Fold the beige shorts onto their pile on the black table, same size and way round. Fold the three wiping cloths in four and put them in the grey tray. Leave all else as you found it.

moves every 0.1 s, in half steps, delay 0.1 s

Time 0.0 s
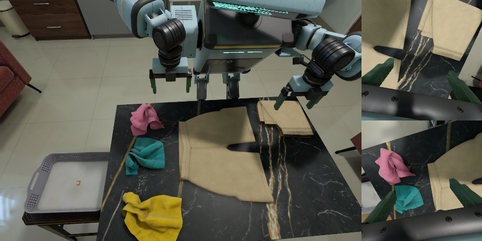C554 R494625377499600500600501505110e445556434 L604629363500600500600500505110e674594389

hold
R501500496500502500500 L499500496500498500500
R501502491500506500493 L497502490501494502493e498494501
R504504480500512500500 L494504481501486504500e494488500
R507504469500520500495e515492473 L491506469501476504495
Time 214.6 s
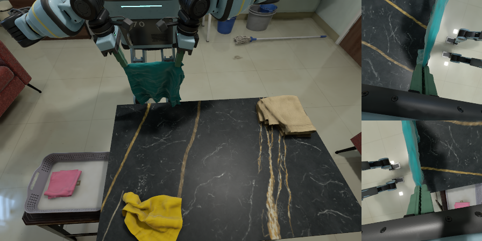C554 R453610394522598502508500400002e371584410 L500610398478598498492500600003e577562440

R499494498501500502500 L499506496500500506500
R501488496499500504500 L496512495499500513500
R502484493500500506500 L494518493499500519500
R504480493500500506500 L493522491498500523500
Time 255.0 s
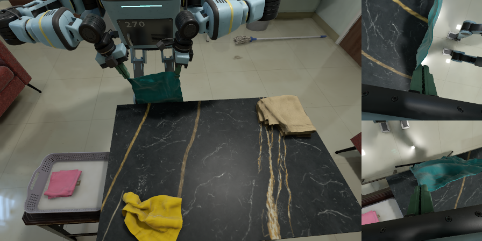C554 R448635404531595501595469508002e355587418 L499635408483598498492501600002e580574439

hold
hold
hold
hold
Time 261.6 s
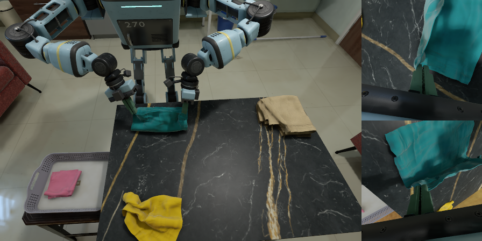C554 R456658378538586465592461505002e361600415 L507659375486590459499542591002e578587436

R502516529489504497500 L503516526487500499500
R504518528491506496500 L503516524487500499500
R503520526491506496500 L503518526489500497500e512512511
R504520528491504496500 L505520526489500497500e512512511
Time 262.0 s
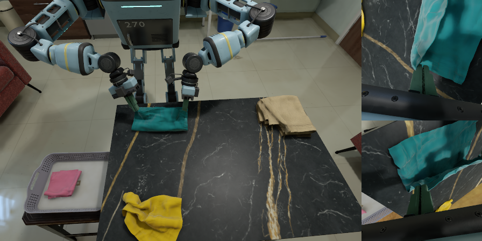C554 R456661384538582457591460504002e360604417 L508662381487586451500550587002e581590439

R501520527491504496500 L503518524487500499500e510518512
R499522527491504498500 L501520527487500499500
R501518527491504498500 L501516525487500499500
R502520529491504498500 L501518527491500498500
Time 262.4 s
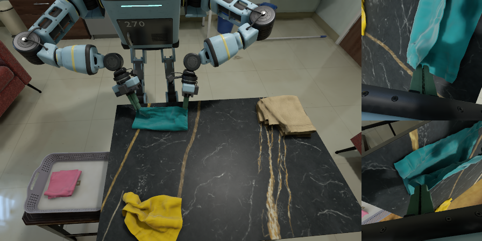C554 R457666390538578450591458504002e360610418 L508666387487581443500558582002e584595441

R502522529493502498500 L501518525494500500500
R499524527496500499500 L501520525496500499500
R499522525496500499500 L501520525496500499500
R501520525496500499500 L500516523496500499500
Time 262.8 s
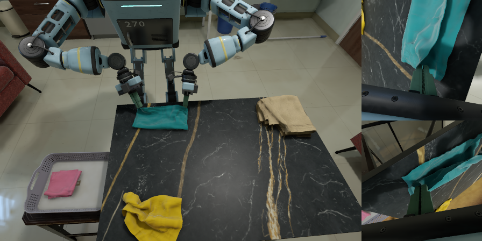C554 R457670396539575447590457505002e360616420 L508670392488579440500561579002e585599443

R500518523 L500514521
R500512515498500501500 L500510515498500501500
R498508509498500501500 L500506508
hold
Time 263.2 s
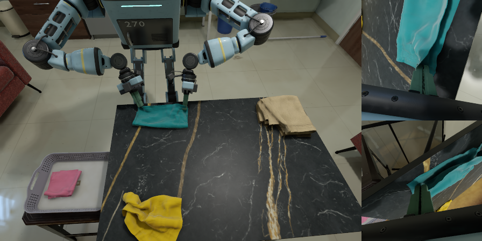C554 R457673399539574445590458506002e360619422 L508672395488578438500562578002e585602445

hold
L500502500
hold
L500500500
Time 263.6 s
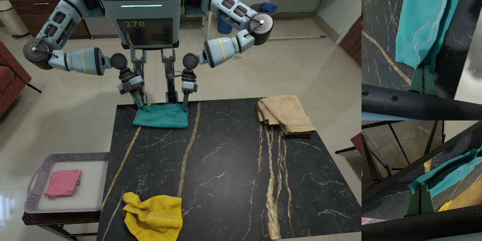C554 R457673399539574445590458507002e360619422 L508673395488578439500562578002e585602445

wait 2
R500500500500500500510 L500500500500500500510
R500500500500500500506 L500500500500500500506
hold
R500500500500500500505 L500500500500500500505
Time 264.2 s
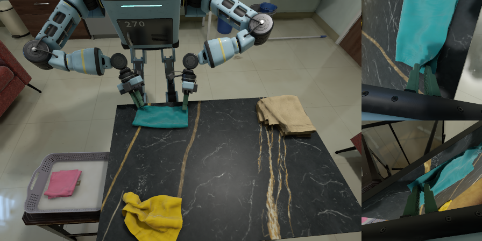C554 R457673399539574445590458507005e360619422 L508673395488578439500562578006e585602445

R501500502502500501510 L500500500500500500509
R499500502
R498498501500500500504 L501500502502502499504
R498500501500500500500
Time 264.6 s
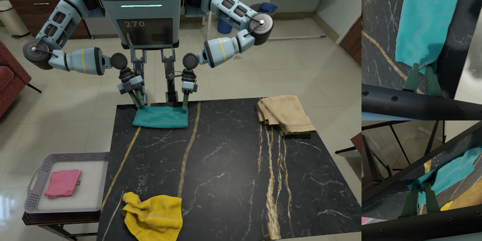C554 R457673400538575446591458506019e360619421 L508673395488578439500562579019e586602445

R497500505 L499500502
R497498511504500501500 L499498511504500499500
R495496518506500500503 L498496521506500500503e502490499
R494494523506500500500 L498492528506500500500e504488501
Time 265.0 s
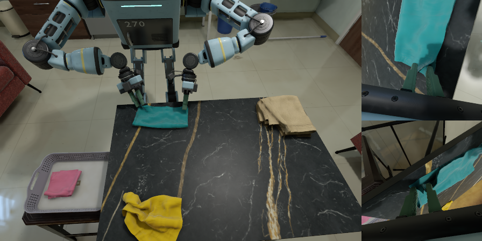C554 R456673401538576448591458505022e359618422 L508672397487580441501560580022e586601445

R493492525506500500503 L499488532506500500504e506492505
R495482526513500501500 L500480537513500501500e508482506
R495472524520498503505 L500472537517498501503
R492462517521498507500 L501462527521498502500
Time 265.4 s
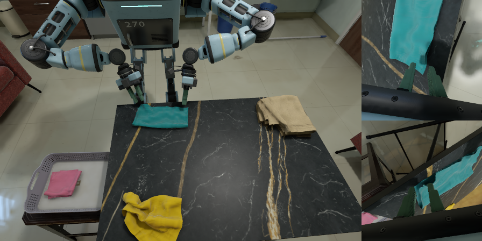C554 R455670407538580454591458502030e358615421 L508669405487584447501554584029e587597446

R492456509521498508506 L507454517523498502500
R490452501523498514500 L520446511525496501500
R488450495524498518506 L531444508527494501505
R488448487525496522500e518434476 L544440502527494501500
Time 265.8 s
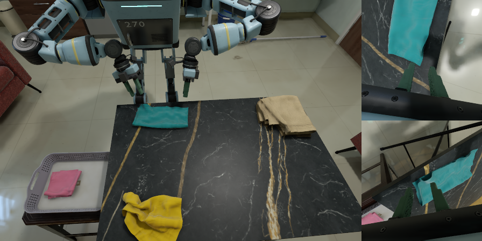C554 R452660408531589467594466497042e359605417 L511659408487591462498538592034e591587449

R486444479525496522505 L556434499528494502500
R484442473524496520500 L564430492528494502500
R483444471524498518500 L568432489525494501500
R488454474518498513500e512476490 L553446489519496501500e512474528
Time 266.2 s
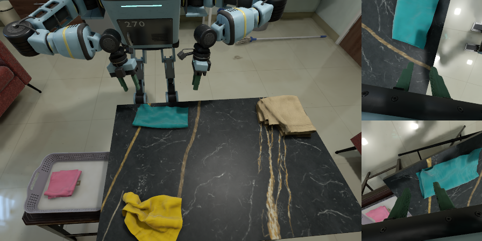C554 R449648403517597485598482495047e363593413 L523644407488597480494520598034e596580459

R493470481511498509500e517476493 L537464491513496501503
R495486491 L517482495
R499494496501500502503 L506494498502500499500
hold
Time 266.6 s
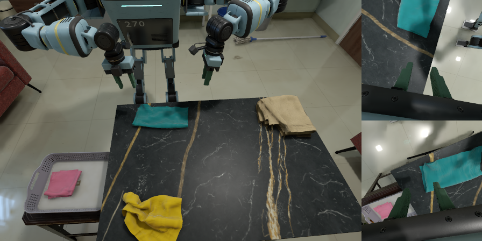C554 R448642399512599492599488494047e365589413 L530637406487598487492512599037e597577461

hold
hold
hold
R511504495501500502500
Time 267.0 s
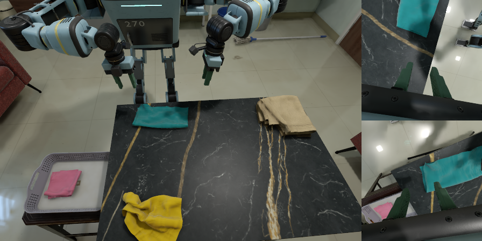C554 R448643399511599492599488494050e365589413 L530638406488598487492512599037e597577461

R526508490
R549518482504498505500
R566526477506496507503
R573534473506496507500
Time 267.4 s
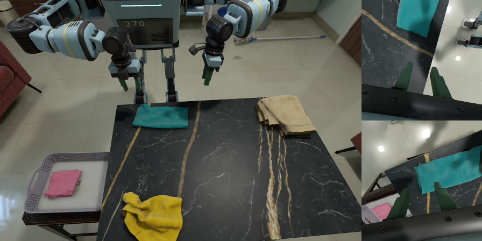C554 R457646396508600495600492496051e376591409 L530638406488598487492512599037e597577461

R572540469504496507500
R568544470504496505500
R565548471504496505500
R560552470504498505500
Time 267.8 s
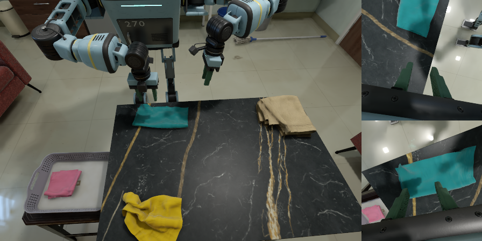C554 R472656389503600498600497498053e395596406 L530638406488598487492512599037e597577461

R554554470504498505500
R539542476
R523530485501498502500
R510514493
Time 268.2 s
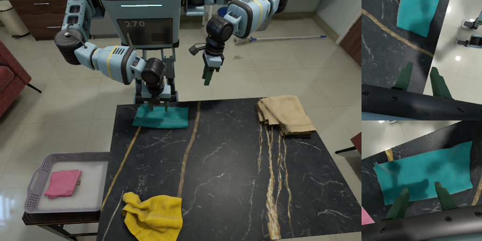C554 R481665384500600501600500500053e408600408 L530638406488598487492512599037e597577461

hold
hold
hold
R500506500
R500512500
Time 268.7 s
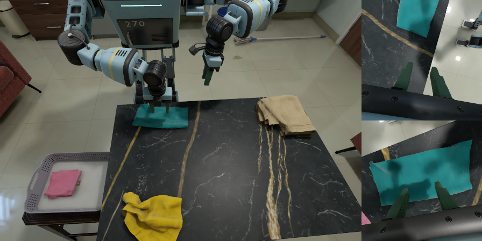C554 R481665384500600500600500500053e409601408 L530638406488598487492512599037e597577461

R499524498499502498500
R499534498
R498538499500502500500
R499534498500502500500
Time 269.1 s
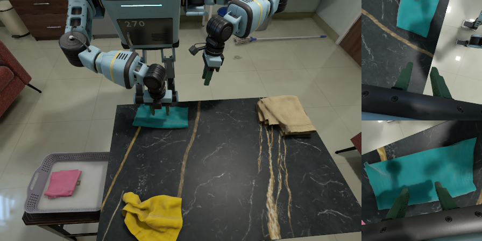C554 R481671384500600500600500499053e409604408 L530638406488598487492512599037e597577461

R499528498
R499518498498502501500
hold
R500502500
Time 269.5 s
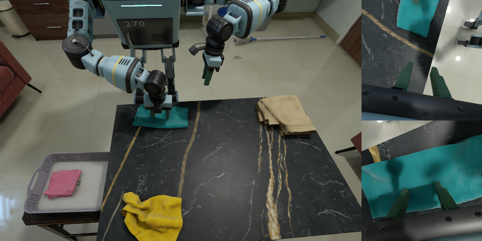C554 R481676383500600499600500497053e409606409 L530638406488598487492512599037e597577461

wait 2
R500502500
R500506500
R500508500
R500510500
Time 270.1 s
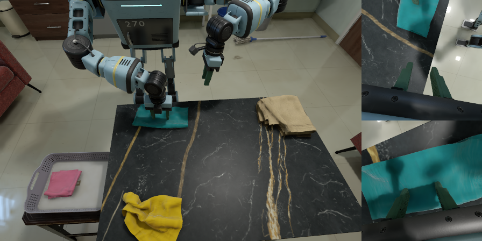C554 R481677383500600499600500497053e409607409 L530638406488598487492512599037e597577461

R500510500500500500497
R500508500500500500509
R500508500
R500510500
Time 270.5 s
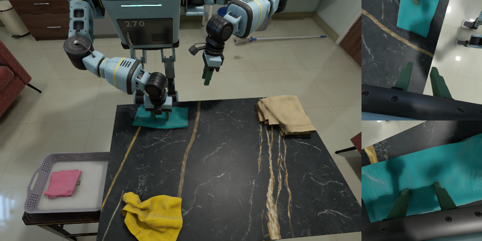C554 R481678383500600499600500497052e410607409 L530638406488598487492512599037e597577461

hold
hold
R500508500501500498492
hold
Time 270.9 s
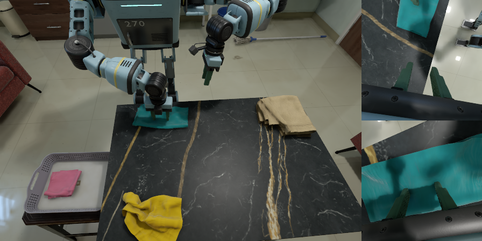C554 R481678383500600499600500497051e410607409 L530638406488598487492512599037e597577461

hold
hold
R500508500499500498494
hold
